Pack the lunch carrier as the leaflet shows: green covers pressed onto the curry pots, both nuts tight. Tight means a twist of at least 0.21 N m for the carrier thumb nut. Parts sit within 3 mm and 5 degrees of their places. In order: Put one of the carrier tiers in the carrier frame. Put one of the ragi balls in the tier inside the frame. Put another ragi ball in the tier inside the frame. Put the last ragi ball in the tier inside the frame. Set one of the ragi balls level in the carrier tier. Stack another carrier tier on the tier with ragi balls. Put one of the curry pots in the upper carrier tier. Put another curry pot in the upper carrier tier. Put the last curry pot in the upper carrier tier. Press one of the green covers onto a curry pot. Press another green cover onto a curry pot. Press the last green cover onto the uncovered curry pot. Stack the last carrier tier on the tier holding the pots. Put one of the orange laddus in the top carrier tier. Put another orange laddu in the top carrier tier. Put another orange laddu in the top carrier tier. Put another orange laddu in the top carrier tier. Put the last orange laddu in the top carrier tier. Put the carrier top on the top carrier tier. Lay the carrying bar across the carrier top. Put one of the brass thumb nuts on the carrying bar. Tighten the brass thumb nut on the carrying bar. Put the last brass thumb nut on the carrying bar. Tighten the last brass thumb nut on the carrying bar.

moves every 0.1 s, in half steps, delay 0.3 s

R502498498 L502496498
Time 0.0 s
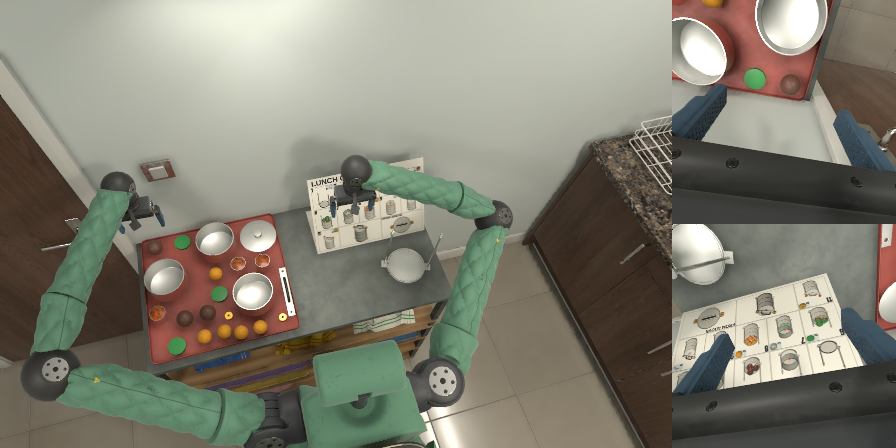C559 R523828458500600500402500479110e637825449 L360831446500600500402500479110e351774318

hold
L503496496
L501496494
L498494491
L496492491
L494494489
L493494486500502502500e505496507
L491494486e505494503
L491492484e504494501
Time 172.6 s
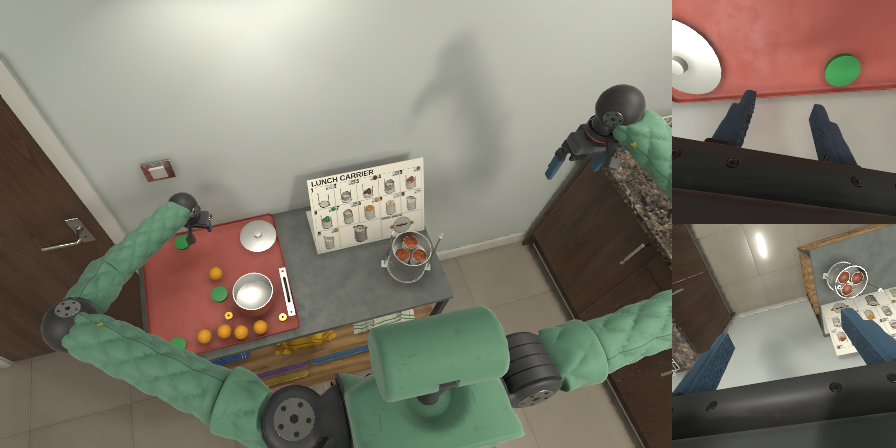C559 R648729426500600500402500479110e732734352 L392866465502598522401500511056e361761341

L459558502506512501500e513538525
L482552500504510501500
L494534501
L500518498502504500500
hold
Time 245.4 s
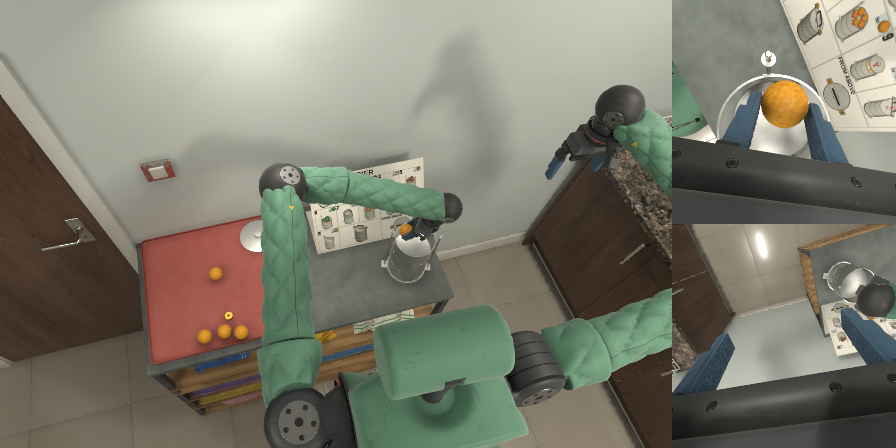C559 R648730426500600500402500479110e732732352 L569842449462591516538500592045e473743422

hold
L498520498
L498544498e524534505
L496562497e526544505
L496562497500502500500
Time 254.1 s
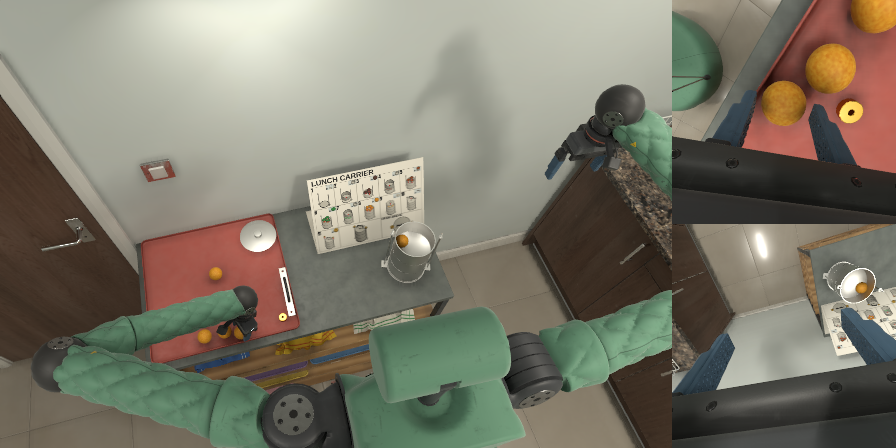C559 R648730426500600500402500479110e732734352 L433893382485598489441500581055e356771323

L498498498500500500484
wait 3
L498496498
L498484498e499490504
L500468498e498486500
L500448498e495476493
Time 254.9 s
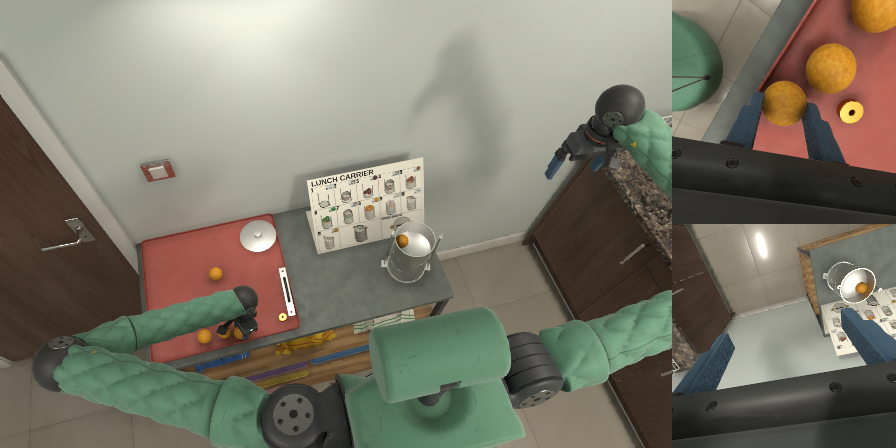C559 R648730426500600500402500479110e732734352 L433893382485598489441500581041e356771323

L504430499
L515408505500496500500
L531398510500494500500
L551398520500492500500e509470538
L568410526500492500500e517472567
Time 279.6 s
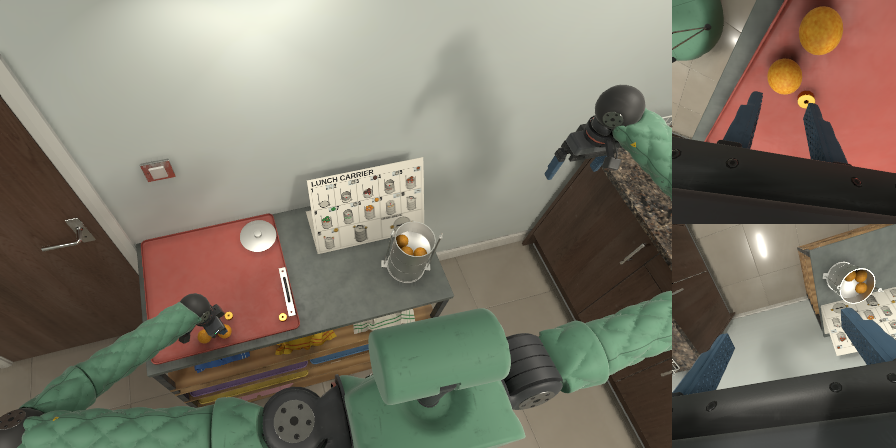C559 R648730426500600500402500479110e732733352 L418878382515598511440500580044e350761284

hold
hold
L501520496500500500512
L501544496
L498558498e502528531
L498554500e502526531
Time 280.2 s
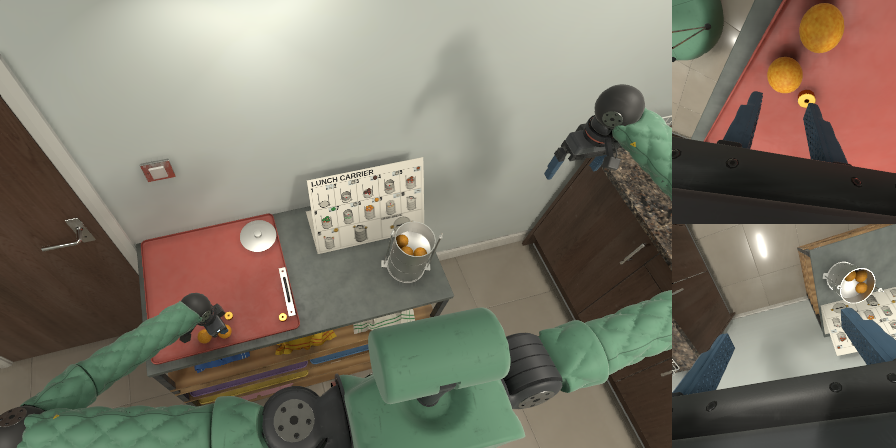C559 R648730426500600500402500479110e732733352 L418879383515598511440500580044e350761285

L499544496
L500528498
L500510498
hold
L501498496
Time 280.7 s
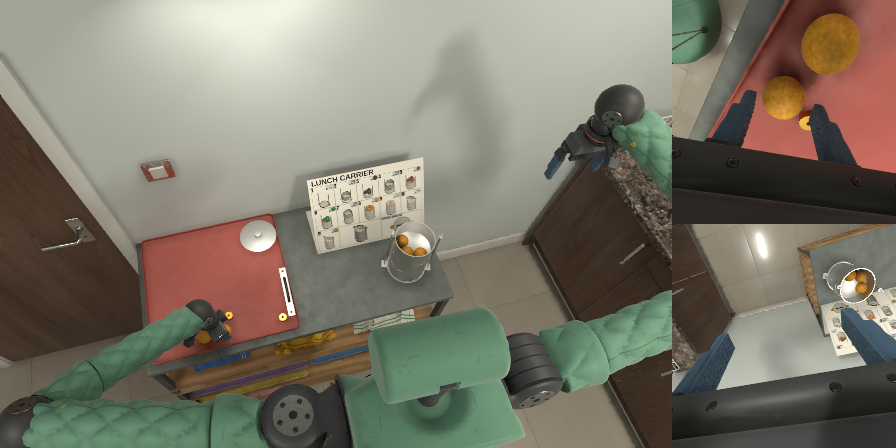C559 R648730426500600500402500479110e732733352 L418891383515598511440500580056e351766291

hold
L500498498500500500483
hold
hold
hold
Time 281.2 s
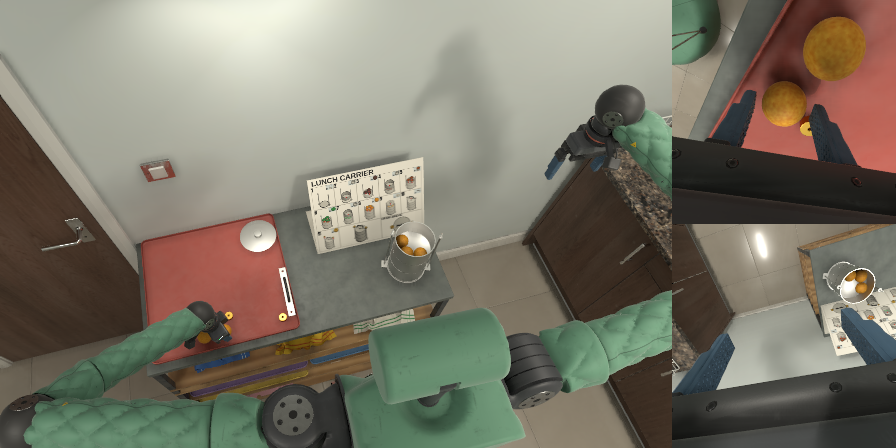C559 R648730426500600500402500479110e732733352 L419893382515598511440500580056e351766292

L500496498
L500484498
L500468498
L504452499
L512440502
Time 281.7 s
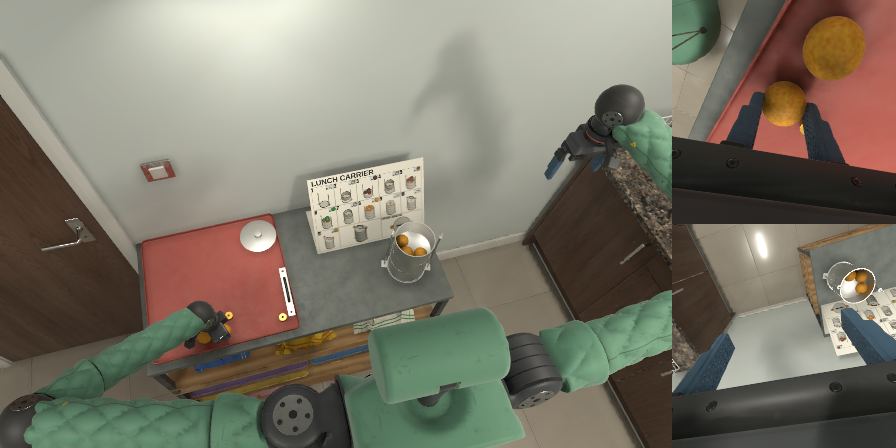C559 R648730426500600500402500479110e732733352 L419893383515598511440500580040e351766292

L533436511
L557442521500502500500
L582448530500504500500e504498574
L595450537500506500500e506498593
L602452539e510500604
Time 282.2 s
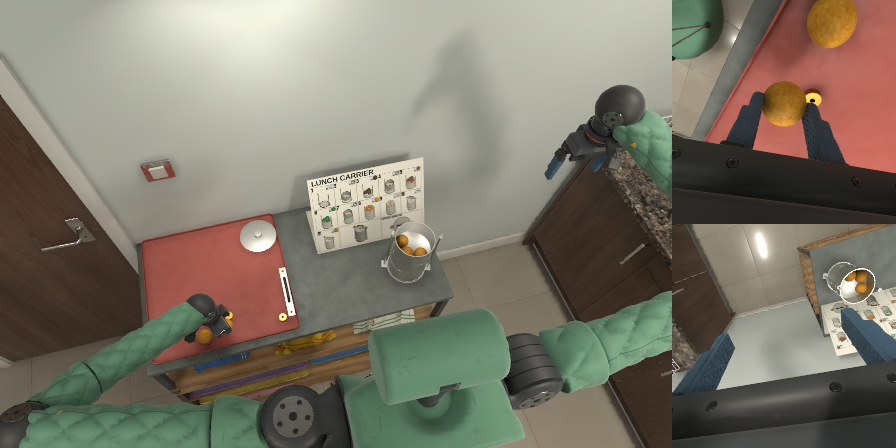C559 R648730426500600500402500479110e732733352 L421881384515598511440500580041e351764288

L601454536500504500500e514502605
L603452535500504498500e519498610
L603452535500504498500
L603452537500504500500
L601454536500506500500
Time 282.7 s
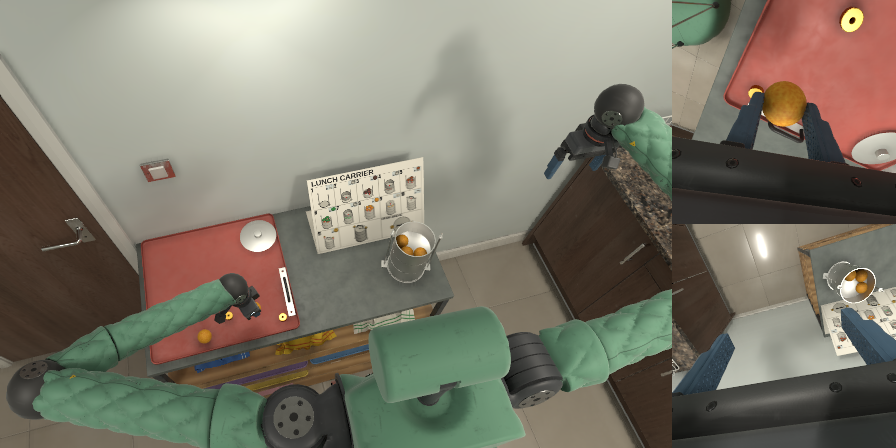C559 R648730426500600500402500479110e732733352 L445869393515598511443500582040e352764308

L600454538e540494618
L601454536500504498500e550490620
L599454536500504500500e554486619
L599454536500506500500e557488613
L599452536e564488611
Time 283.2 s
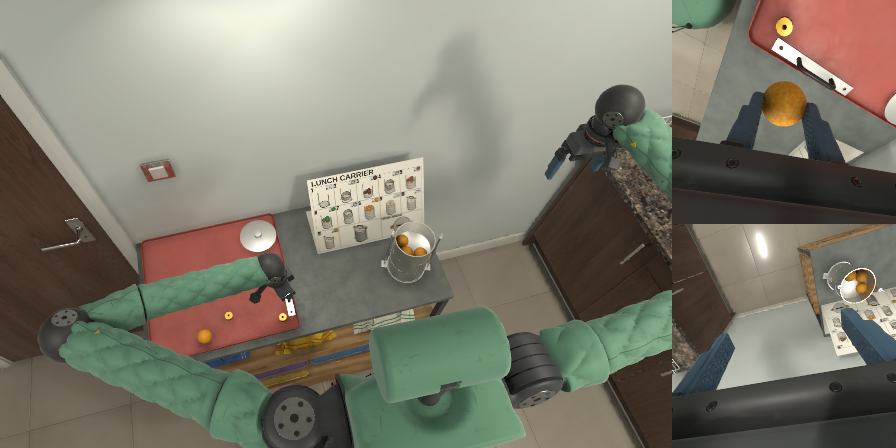C559 R648730426500600500402500479110e732733352 L474856404516598510447500585040e360763337

L601452536500504498500e570486608
L601456534500504498500e575486605
L601456536502506498500
L601460536
L602458539500504500500
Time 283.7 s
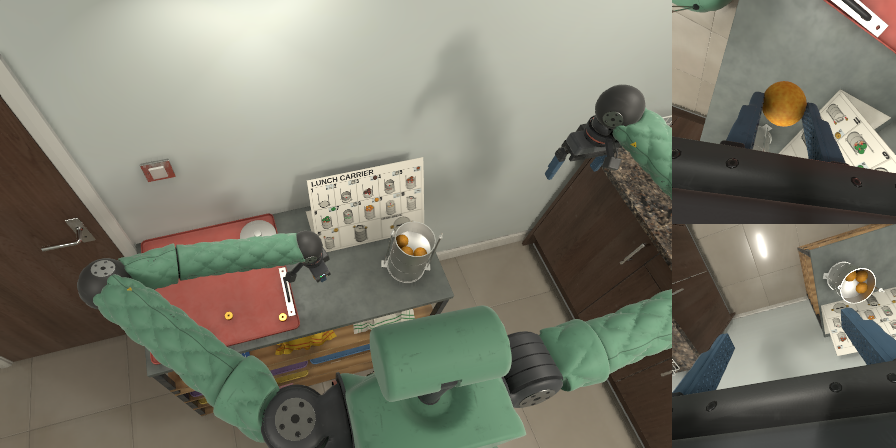C559 R648730426500600500402500479110e732733352 L500845414516598509450500587040e375759365

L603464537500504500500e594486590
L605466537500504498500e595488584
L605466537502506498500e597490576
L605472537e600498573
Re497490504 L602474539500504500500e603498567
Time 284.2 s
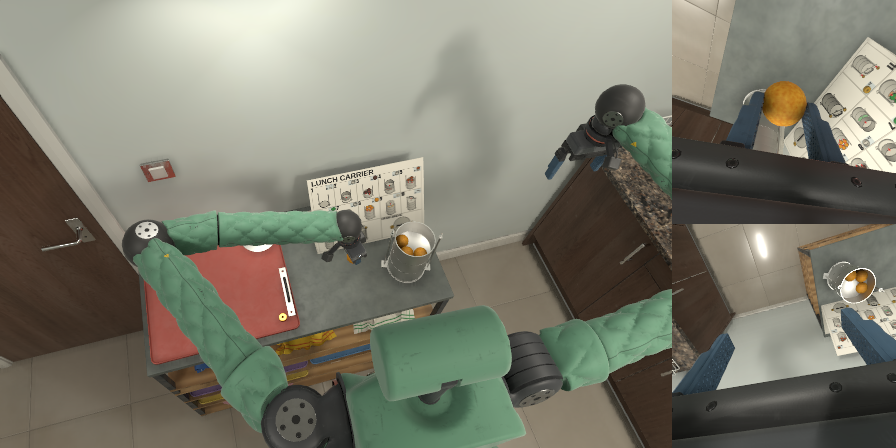C559 R648730426500600500402500479110e732733352 L527835425516598508454500589040e396755389

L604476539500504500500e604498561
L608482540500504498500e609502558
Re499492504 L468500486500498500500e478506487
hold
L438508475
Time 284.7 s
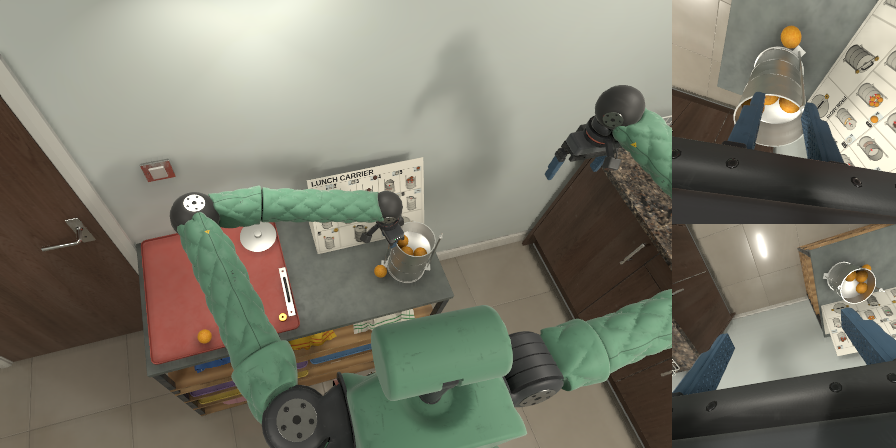C559 R648730426500600500402500479110e732733352 L552830434516598508457500590039e421752407

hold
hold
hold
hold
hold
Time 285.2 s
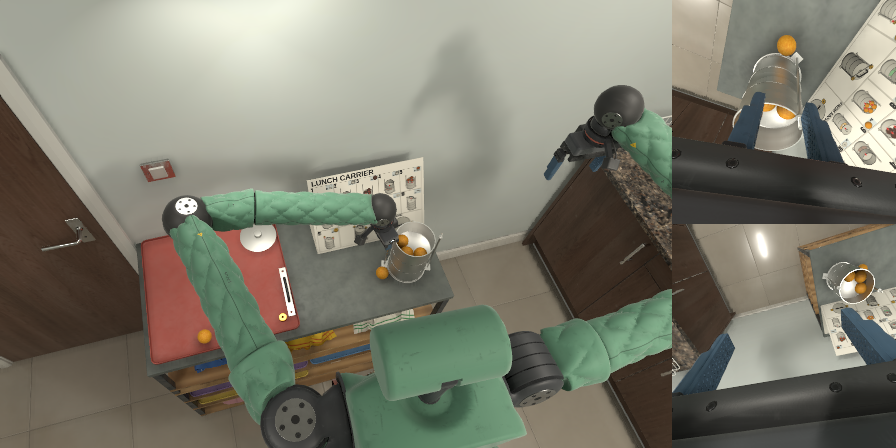C559 R647729425500600500402500479110e732732352 L548830433516598508456500590039e417752404

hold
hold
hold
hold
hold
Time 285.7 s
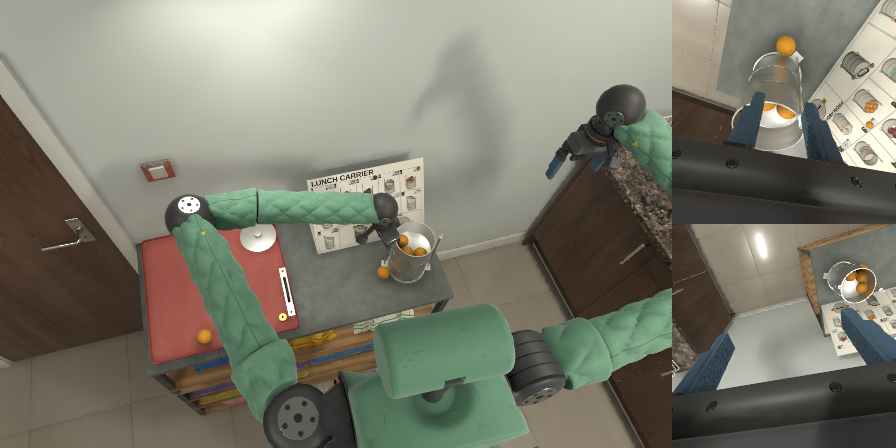C559 R649730426500600500402500479110e732732352 L549831433516598507456500590039e417753405

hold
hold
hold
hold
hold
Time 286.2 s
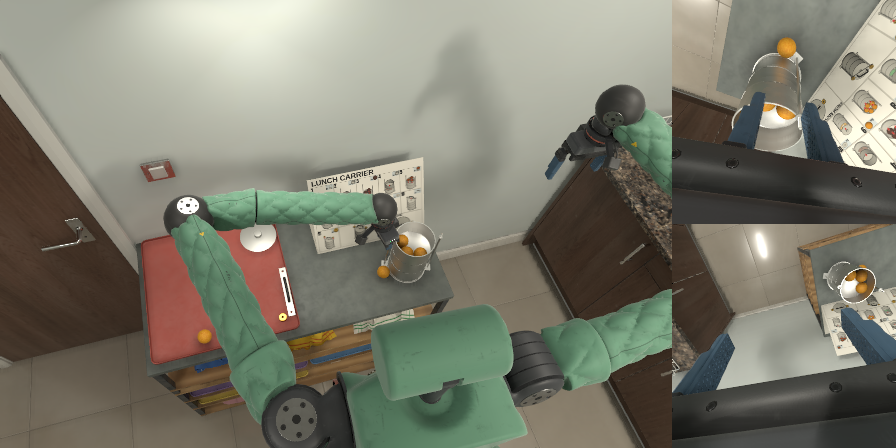C559 R648730426500600500402500479110e732733352 L548830433516598508456500590039e417753405

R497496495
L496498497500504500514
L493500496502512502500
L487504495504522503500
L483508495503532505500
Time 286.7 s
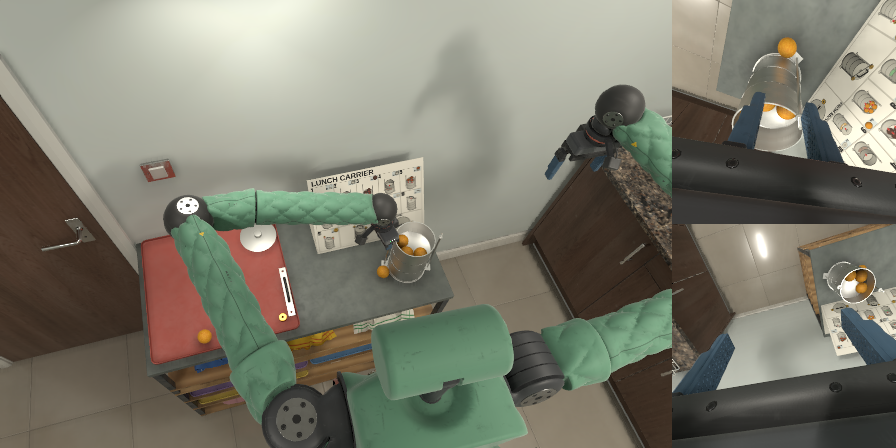C559 R648730426500600500402500479110e732732352 L548830433516598508456500590039e417753404

L478510496503536505500
L476508495505538505500
L476508495505538505500e495498497
L478508496507540505500e498494500
L480510496507540505500e500496500
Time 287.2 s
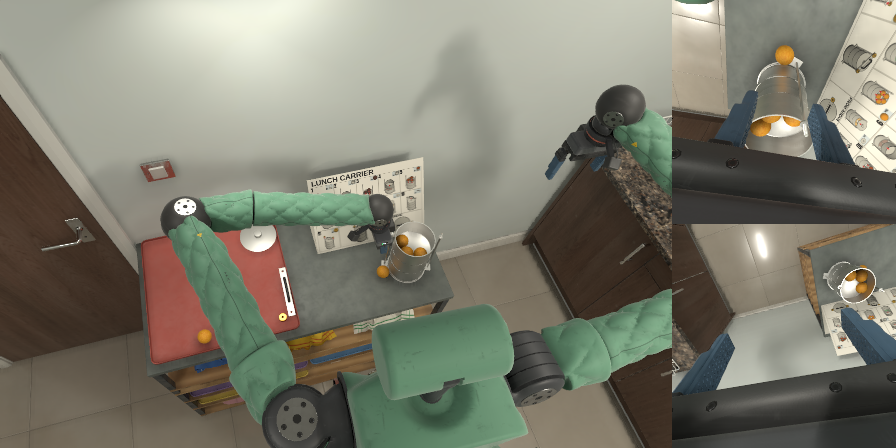C559 R648730426500600500402500479110e732732352 L544833433514599506480497598053e416753403

L480508496507540505500
L481516494505538503500
L480512496505538503500
L482512498507538504500
L482512498508540502500
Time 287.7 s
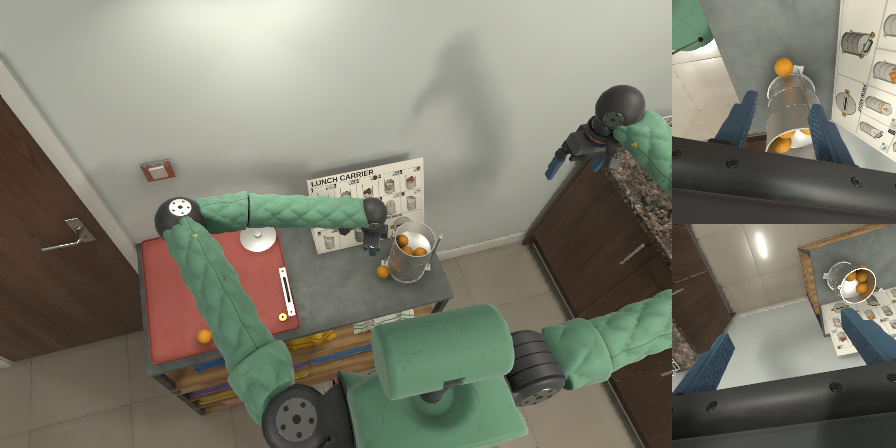C559 R648730426500600500402500479110e732732352 L539836432512599507515491598053e413751402

L486512497508540502500
L486514497508540502500e495506497
L488516498508538500500e495502497
L486516499506538499500
L487512502506538499500
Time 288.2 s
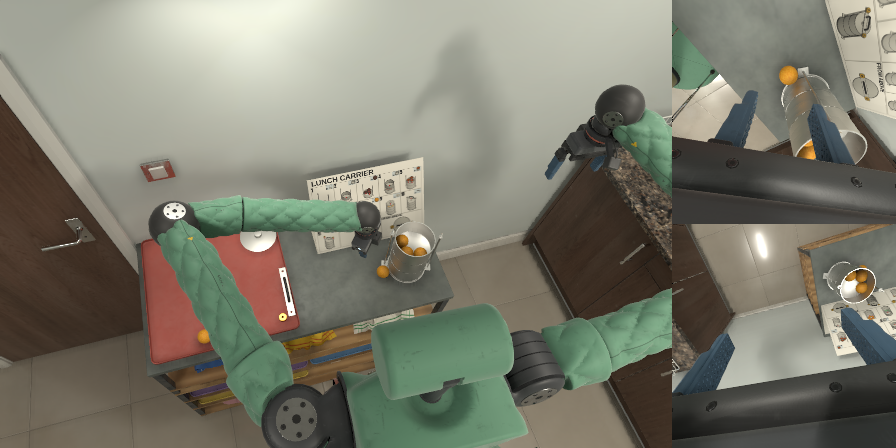C559 R648730426500600500402500479110e732732352 L536840432513599509548486586053e410752400

L490518500508540500500
L492518500509540498500
L492518500507538497500
L492518500507538497500
L494518499507540497500
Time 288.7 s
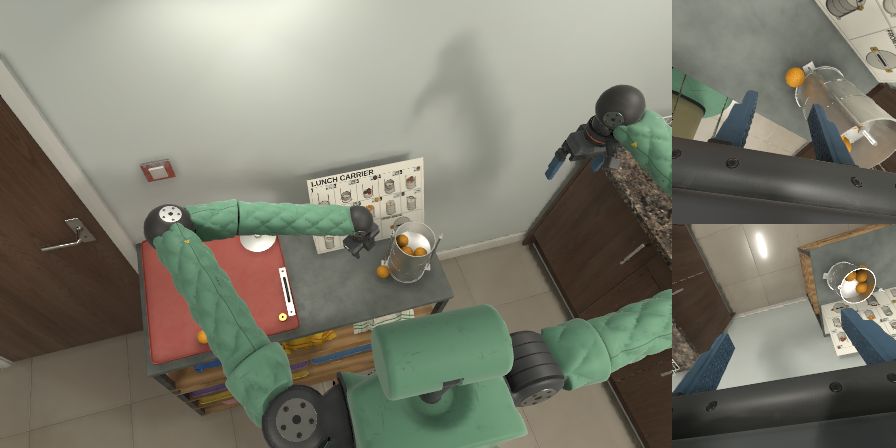C559 R648730426500600500402500479110e732733352 L533845433517598510575481563053e407753398

L496518499507538497500e498510500
L498520502507538495500e500512500
L498522502507540495500e500516500
L500522502505540495500e504518503
L500524502505538495500e505522503
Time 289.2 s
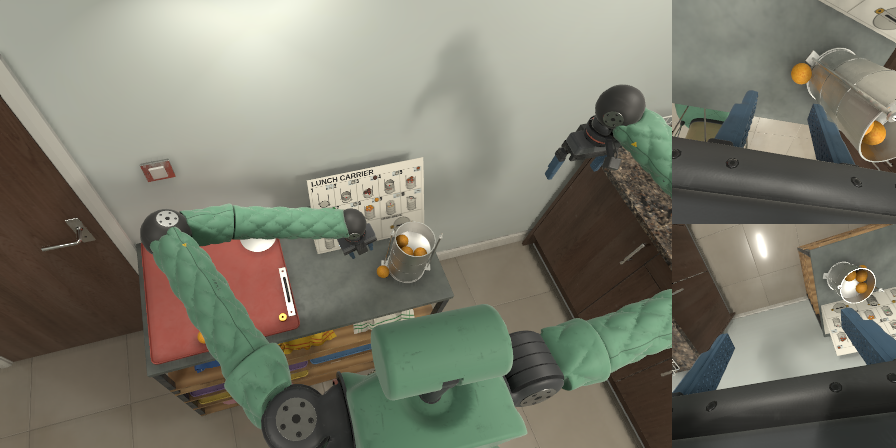C559 R648730426500600500402500479110e732733352 L532849434522597509590477536053e404755396

L502524502505538493500e505520503
L502524500505538493500e505520503
L504528501505538495500
L508526502503538495500
L510530502504540493500
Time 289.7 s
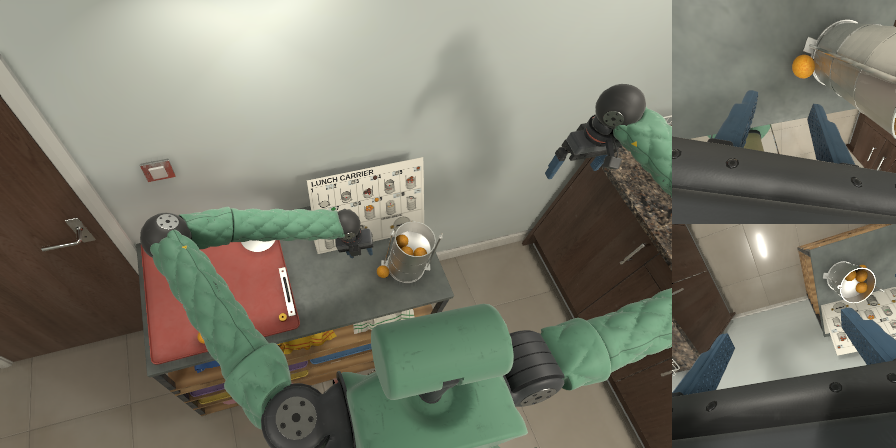C559 R648730426500600500402500479110e732732352 L532857435530595504596470498053e404758395

L510534500504540493500
L514538501504538493500
L522546502502538492500
L532556504502538492500e546556523
L536560501501536494500e554554527
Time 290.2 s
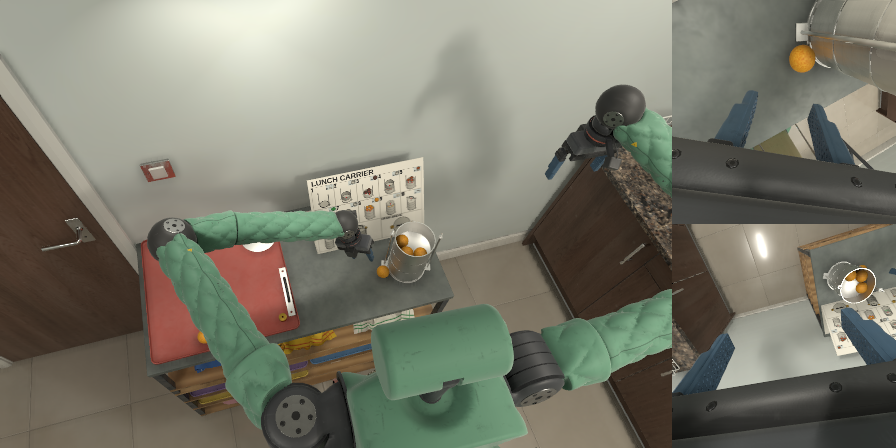C559 R648730426500600500402500479110e732733352 L535865436535594495587466464053e405765396

L536554501501530494500e551554522
L528544502501524496500e542546516
L520532500501518496500e536538513
L511516498500510498500
L505506497
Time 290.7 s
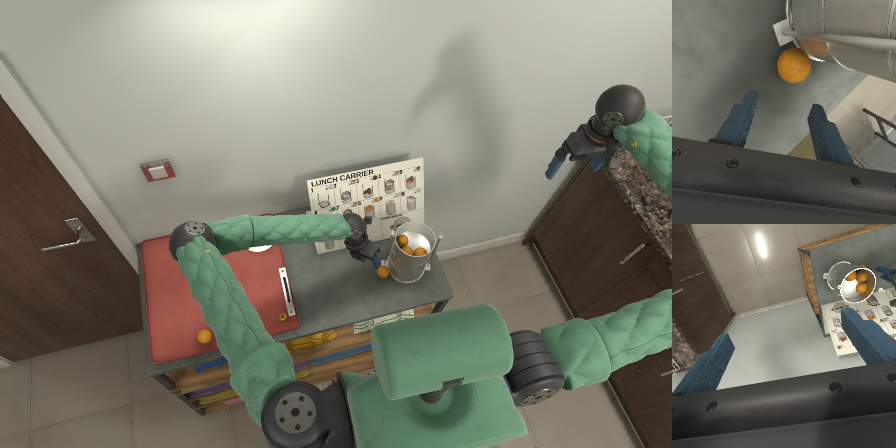C559 R649730426500600500402500479110e732733352 L543880437537592484570461440053e415777401

hold
hold
hold
hold
L507508497
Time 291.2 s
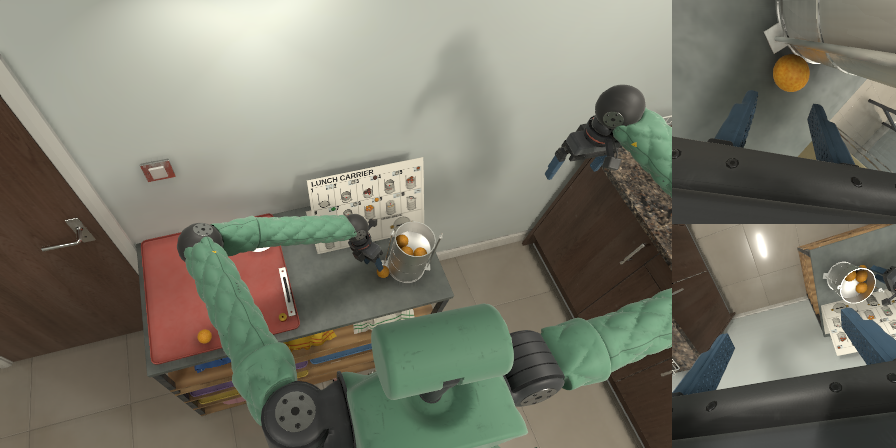C559 R648730426500600500402500479110e732732352 L546884437537591482565461435053e419782402

L517520497
L527536495
L531542496
L528540493e540532512
L520530494
L509518496
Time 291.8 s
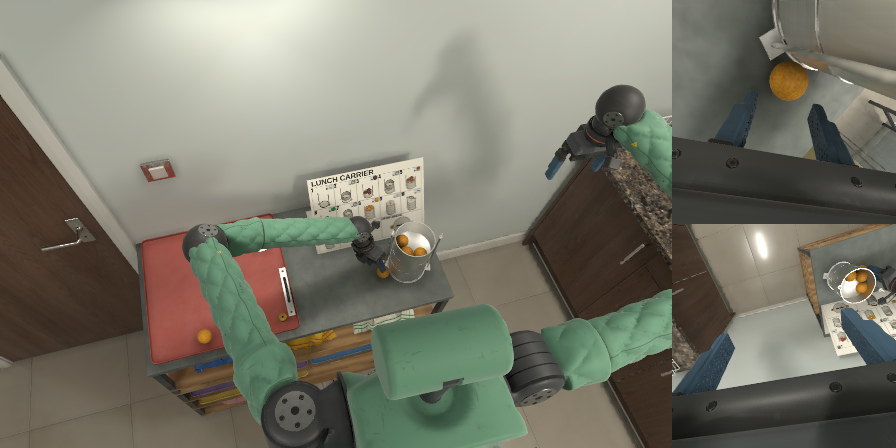C559 R648730426500600500402500479110e732732352 L548887437537591482565461435053e422785403

L505512493
L501504496
hold
hold
hold
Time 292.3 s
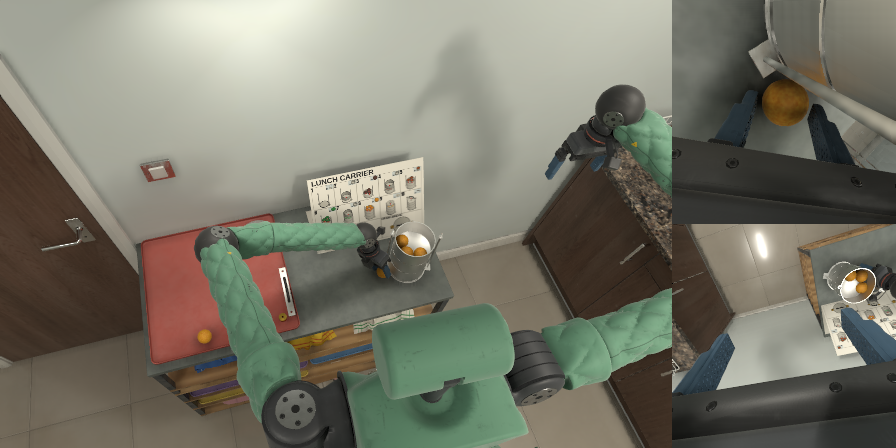C559 R648730426500600500402500479110e732732352 L554896437537591482565461435053e427790404

hold
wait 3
L498496498500500498491
hold
hold
hold
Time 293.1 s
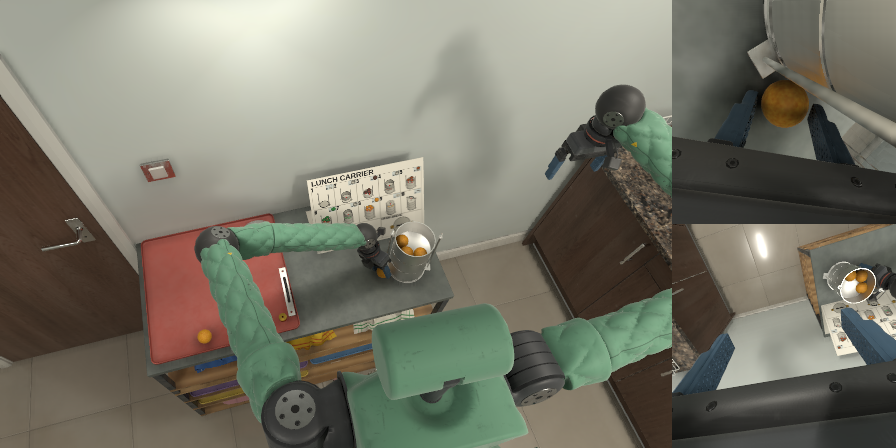C559 R648730426500600500402500479110e732732352 L554896436537591482565461435053e427790405

L493492495
L484486491502500500500
L472480488506498499500
L464478485515496497500
L458480484525494495500e455476481
L458482484532492494500
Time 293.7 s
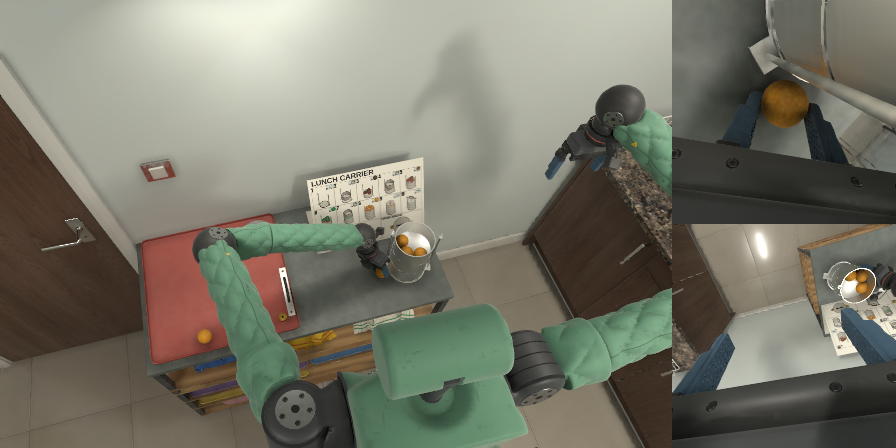C559 R648730426500600500402500479110e732732352 L553895436537591483565461435045e425790404

L458486484536488495500
L460490484536486493500
L464492487536486493500
L465494489536486493500
L467494491538484493500
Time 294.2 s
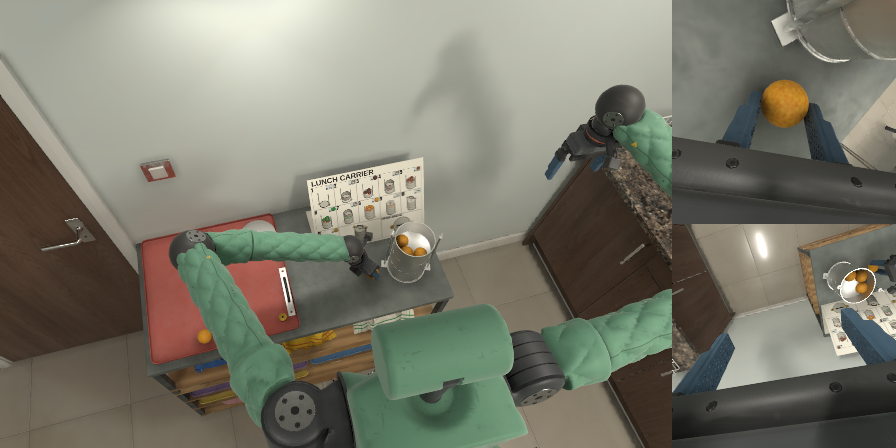C559 R648730426500600500402500479110e732732352 L543891433541591506568473432045e412784397

L467496491536484493500
L469496492536482493500
L469496494536480493500
L471498494536480493500
L469498492536480493500
